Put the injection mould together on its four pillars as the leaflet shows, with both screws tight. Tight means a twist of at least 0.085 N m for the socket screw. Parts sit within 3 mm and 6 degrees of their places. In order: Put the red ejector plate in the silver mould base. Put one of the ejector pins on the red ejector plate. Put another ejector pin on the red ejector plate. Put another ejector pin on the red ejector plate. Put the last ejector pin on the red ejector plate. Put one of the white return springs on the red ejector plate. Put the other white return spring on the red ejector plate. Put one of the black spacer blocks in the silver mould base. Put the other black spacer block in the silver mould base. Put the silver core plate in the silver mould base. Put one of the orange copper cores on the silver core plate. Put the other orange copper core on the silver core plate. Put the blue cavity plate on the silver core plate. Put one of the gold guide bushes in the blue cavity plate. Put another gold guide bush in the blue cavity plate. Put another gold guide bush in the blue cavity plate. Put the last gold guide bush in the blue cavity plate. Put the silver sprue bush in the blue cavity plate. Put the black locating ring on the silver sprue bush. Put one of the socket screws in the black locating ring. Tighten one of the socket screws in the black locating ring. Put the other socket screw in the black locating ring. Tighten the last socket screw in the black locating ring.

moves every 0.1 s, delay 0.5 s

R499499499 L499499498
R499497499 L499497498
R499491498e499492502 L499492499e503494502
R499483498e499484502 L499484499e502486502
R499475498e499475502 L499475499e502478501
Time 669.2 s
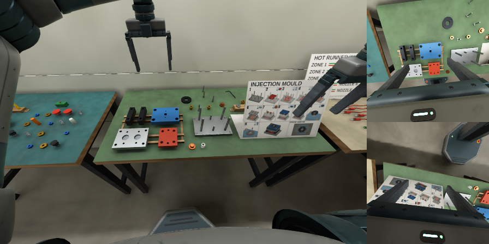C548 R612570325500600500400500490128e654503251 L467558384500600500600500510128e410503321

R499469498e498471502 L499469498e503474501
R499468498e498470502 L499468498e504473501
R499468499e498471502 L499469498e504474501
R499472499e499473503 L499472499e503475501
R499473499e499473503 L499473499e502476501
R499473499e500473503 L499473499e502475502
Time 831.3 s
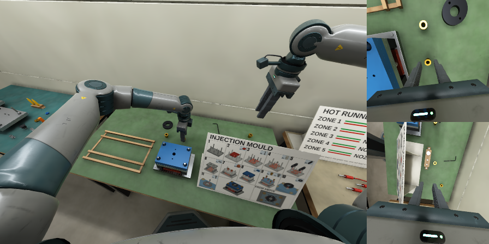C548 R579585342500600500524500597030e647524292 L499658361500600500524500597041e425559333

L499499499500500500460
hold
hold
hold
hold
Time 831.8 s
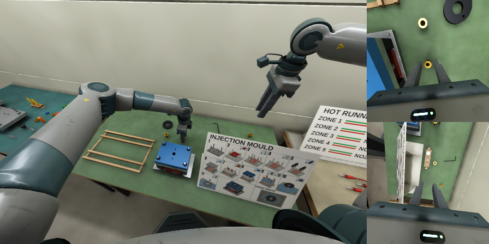C548 R579585342500600500524500597030e647524292 L499662361500600500524500597041e426561333

hold
L499491498
L499480497
L501462492
L502449485
L504440476
L505440468
L507445458
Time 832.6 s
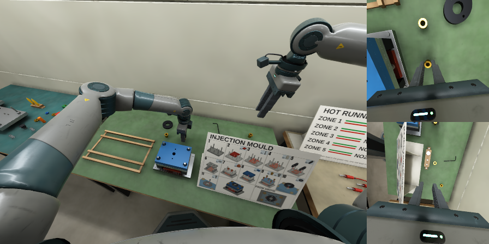C548 R579585341500600500524500597030e647524292 L499661361500600500524500597024e426561333

L509453450e499465498
L510464443
L510474443
L508489456
L505501472
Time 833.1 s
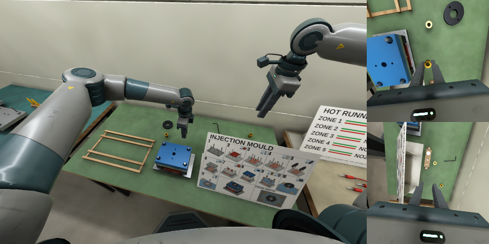C548 R579585341500600500524500597030e647524292 L501638353500600501524499597024e422544333

L502506487
hold
L499501498
hold
hold
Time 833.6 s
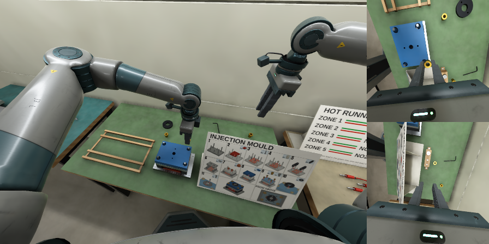C548 R578585342499600500524500597030e647524292 L505625332500600501524499597024e424535333

hold
hold
hold
hold
hold
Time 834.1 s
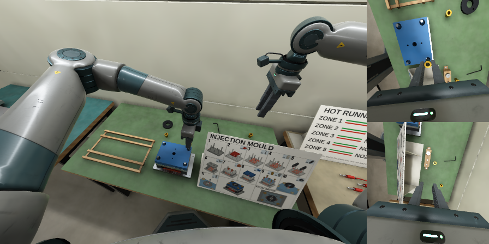C548 R578585342500600500524500597030e647524292 L506627330500600500524500597024e424536333

hold
L499503499
L499508500
L499513500
L499515500
L499514499
L499512499
L500508499
L500505499
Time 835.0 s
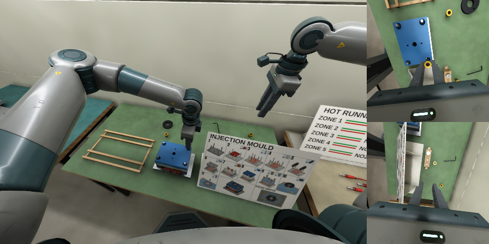C548 R579585342500600500524500597030e647524292 L506628330500600500524500597024e424537333

L500502499500500499500
hold
hold
hold
L499503499
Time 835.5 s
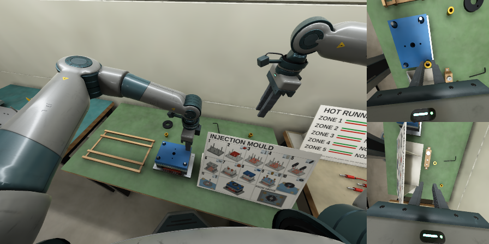C548 R579585342500600500524500597030e647524292 L506635331499600500524500597024e425541334

L499507499
L499510499
L499510499
hold
L499503499501500500510
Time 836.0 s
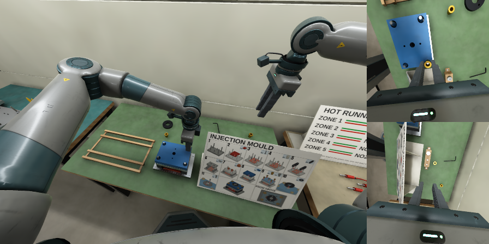C548 R579585342500600500524500597030e647524292 L506635331500600500524500597024e425542334

hold
hold
hold
L499498499
L499490499
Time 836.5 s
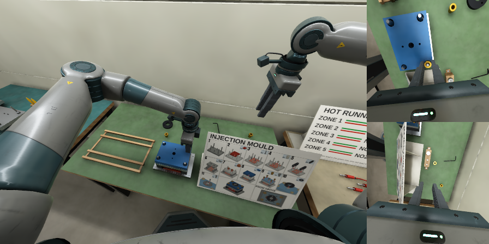C548 R579585342500600500524500597030e647524292 L506639331500600500524500597026e425545334

L498482500
L491478507
L483480517
L470491531e473493495
L461503542499500500507e468501494
L454514548
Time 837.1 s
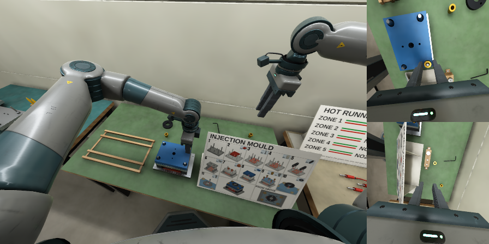C548 R579585342500600500524500597030e647524292 L506637331500600501524499597034e425543333

L454519549
L455525547
L458530545
L460535542
L463535540
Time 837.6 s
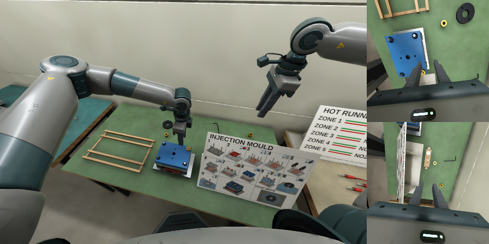C548 R578585342500600500524500597030e647524292 L495634342500600500524500597041e416540332

L471531530
L480523520
L490513509
hold
hold
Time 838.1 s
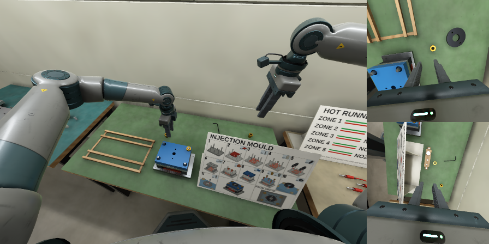C548 R579585342500600500524500597030e648524292 L476648364500600499524501597041e404551329

hold
hold
hold
hold
hold
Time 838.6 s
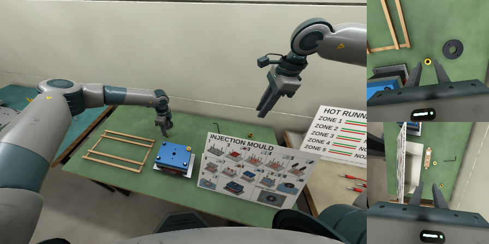C548 R579585341500600500524500597030e648524292 L471654370500600500524500597041e403555328

hold
L499506499
L499513499
L499519498
L499518498
L499513499501500500500
hold
L499501499
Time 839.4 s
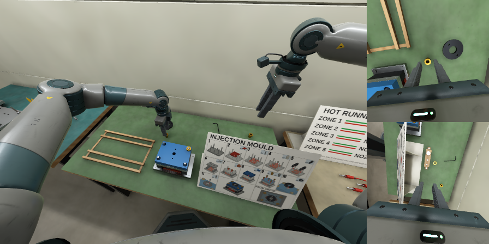C548 R579585342500600500524500597030e648524292 L471655370500600500524500597041e403555328

hold
hold
L499499499500500500460
hold
hold
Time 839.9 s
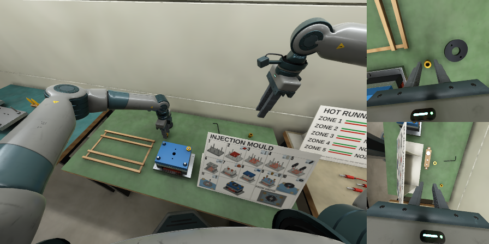C548 R579585341500600500524500597030e648524292 L471662370500600500524500597041e404560328

hold
hold
hold
L499491498e501493501
L499481496
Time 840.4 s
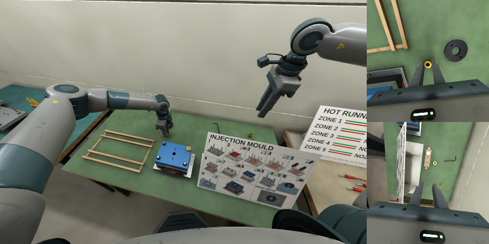C548 R579585342500600500524500597030e648524292 L471661370500600500524500597024e404560328

L500465489
L501453479
L501445469
L502442463
L502442459
L502446456e487463492
L502457451e488469492
L503471447e493478494
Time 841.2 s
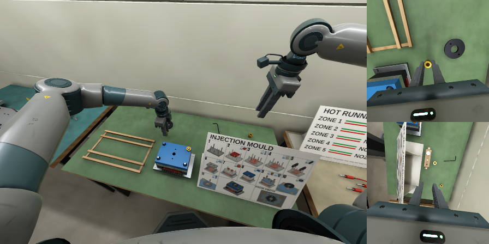C548 R579586341500600500524500597030e648524292 L471650365500600501524499597024e400550327

L502490457e496492497
L501502473
L500507488
hold
hold
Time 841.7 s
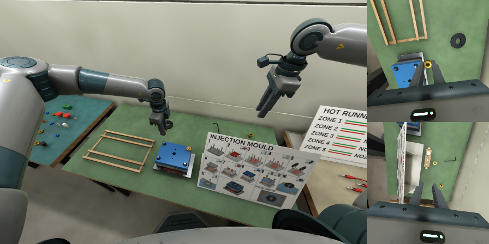C548 R579585342499600500524500597030e648524292 L472628347500600501524499597024e393535324

hold
hold
hold
hold
hold
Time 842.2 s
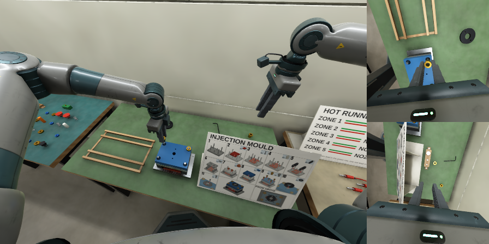C548 R579585342500600500524500597030e648524292 L473628338500600500524500597024e393535324

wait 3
L499503498
L499508499
L499513499
L499515499
L499514499
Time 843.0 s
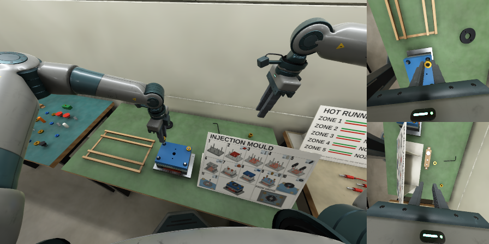C548 R579585342500600500524500597030e648524292 L473628338500600500524500597024e393535324

L499512498
L499509499
L499506499
hold
hold
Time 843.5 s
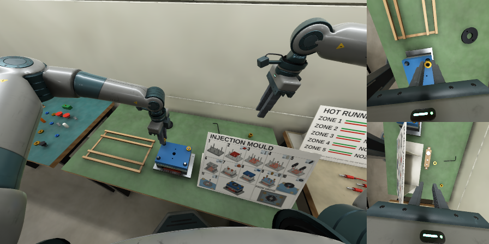C548 R579585342500600500524500597030e648524292 L473633338500600500524500597024e393539324

hold
R499493499500500500511 L499503499
R498490499500502500500 L499507499
R495500502500509500500 L499510499
R492518505500518500500e494500510 L499510499
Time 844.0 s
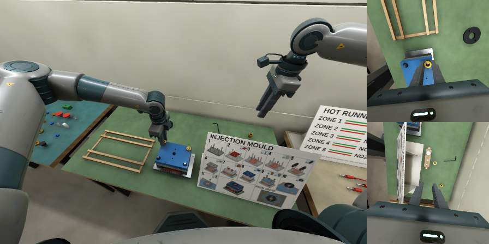C548 R579585342500600500524500597030e648524292 L473636339500600500524500597024e394541324

R489539509500526500500e492506515
R487551511500530500500e491509518 L500503499500500499510
R486558512501533500500 L500500499500499499509
R486559512501533500500 L500499499
R486560511501534500500 L499492498500500500500
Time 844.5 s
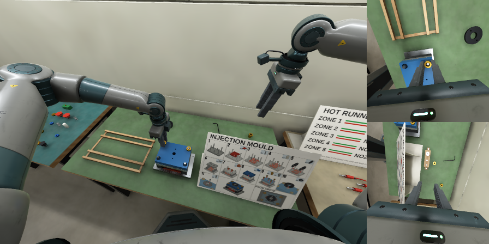C548 R578586343500600500532500595041e647523293 L473639339500600500524500597024e394543325

R485560511501534501500 L498482498
R486560511501534501500e484521525 L492467497e492477494
R485559512501533501500e482521526 L484456496e485469489
R486559512501533500500e481523526 L469454493
R485559512501533500500e478527527 L456457491
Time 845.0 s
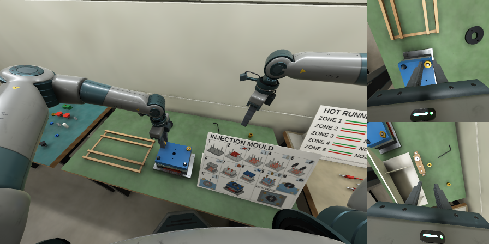C548 R573607347500600500569500572041e643527300 L473640339501600500523500597033e394543325

R486558511501533500500e478530525 L447462489
R486554510501530500500e481529521 L443464488
R490543507501523500500e484524516 L442466488
R494530505501514501500e489517511 L443466488
R497516502501507501500 L443466488
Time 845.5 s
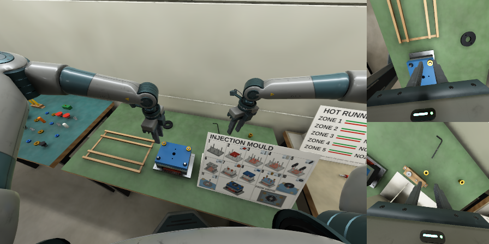C548 R566637353500600499597500525041e635539313 L464623337500600500524499597033e384532318

L443465488
L443466488
L443466488
L443466488e469497451
L443466489e473498452
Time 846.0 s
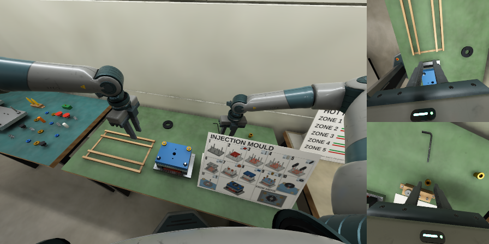C548 R563654357500600500600500494041e629548319 L440608332501600501524499597033e363525299

L444466489e477500455
L448469490e481504461
L461479492e487503472
L475490495
L488497497
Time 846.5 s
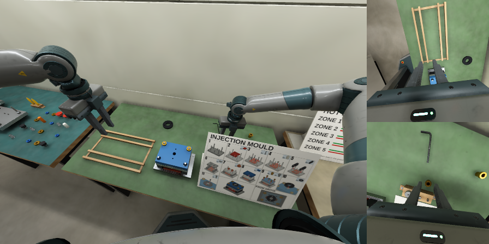C548 R563655357499600500600501493041e629548319 L416593328501600501524499597033e347523276

hold
hold
hold
hold
hold
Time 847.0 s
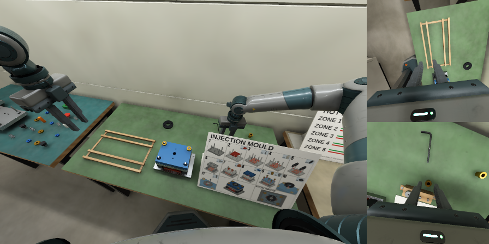C548 R563655357499600500600501493041e629548320 L400585325501600500524500597033e341525264

hold
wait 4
R501499499 L502499499
hold
hold
hold
